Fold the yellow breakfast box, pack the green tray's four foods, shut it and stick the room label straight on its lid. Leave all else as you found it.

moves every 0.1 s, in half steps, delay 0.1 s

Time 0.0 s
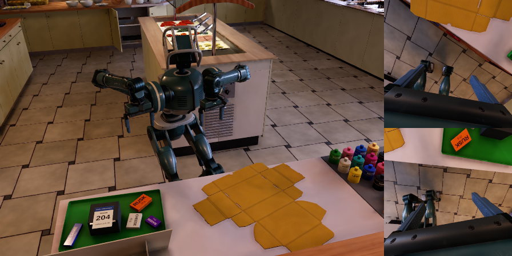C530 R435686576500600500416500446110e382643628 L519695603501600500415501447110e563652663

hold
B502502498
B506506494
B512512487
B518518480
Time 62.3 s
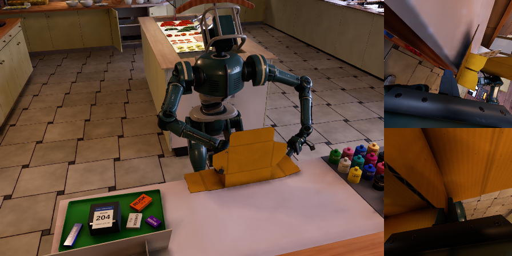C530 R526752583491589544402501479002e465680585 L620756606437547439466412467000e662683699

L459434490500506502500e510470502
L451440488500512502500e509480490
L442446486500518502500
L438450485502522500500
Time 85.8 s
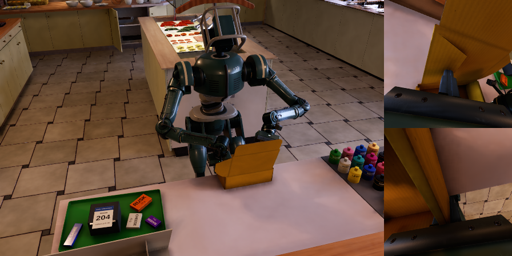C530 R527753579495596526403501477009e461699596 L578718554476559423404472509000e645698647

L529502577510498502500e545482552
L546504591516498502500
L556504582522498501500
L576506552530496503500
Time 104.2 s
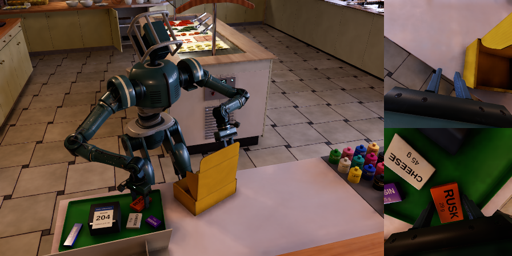C530 R436754522500600500419500559065e366689548 L542729580523586455418492443030e565691670

hold
R500500500500500500497
hold
R500500500500500500497
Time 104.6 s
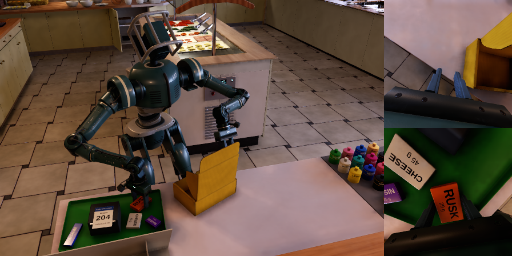C530 R436753522500600500419500559059e366689548 L542729580523586455418492443030e565691670

hold
R500500500500500500497
hold
R500500500500500500497
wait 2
R500494500
R500466500
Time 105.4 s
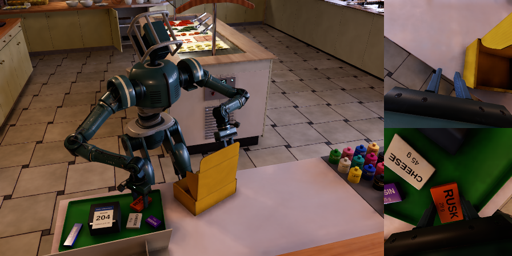C530 R436753522500600500419500559054e366689548 L542729580523586455418492443030e565691670

R501440498
R501452498
hold
hold
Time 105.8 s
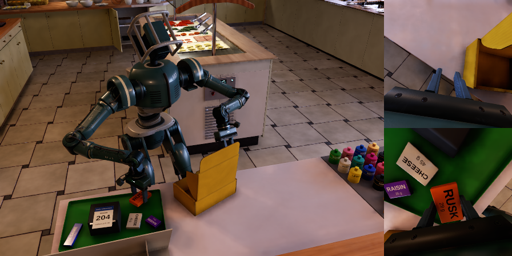C530 R436745522500600500419500559054e365686547 L542729580523586455418492443030e565691670

R500500500
R502494501500498500500
R509466502500492500500
R516438499500482500500
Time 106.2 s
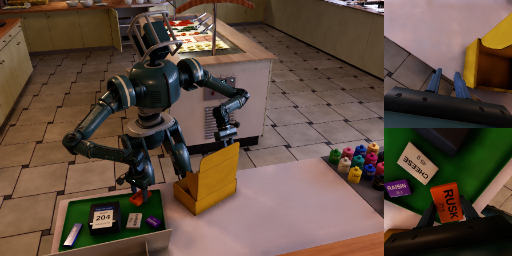C530 R437742522500600500418500557054e366686547 L542729580523586455418493443030e565691670

R524444501500472500500
R530468503500464500500
R533484503502462501500
R532488501502462501500
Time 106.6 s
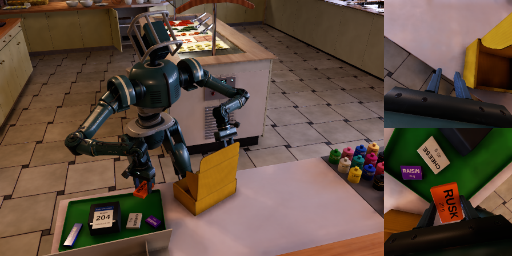C530 R443733523500600500406500535054e371686543 L542729580523586455418493443030e565691670

R532490501500462500500
R533490503500462500500
R533490503500462500500
R532488501500462500500
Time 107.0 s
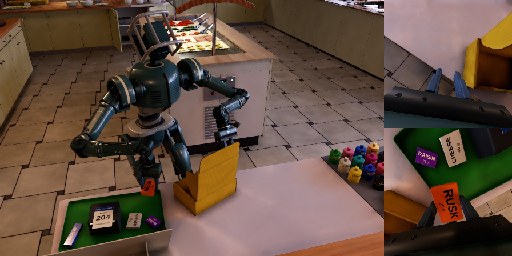C530 R449731523500600500401500511054e376687542 L542729580523586455418493443030e565691670

R532490501501462498500e527496488
R533490503501462498500
R533490503500462500500
R533488503500462500500
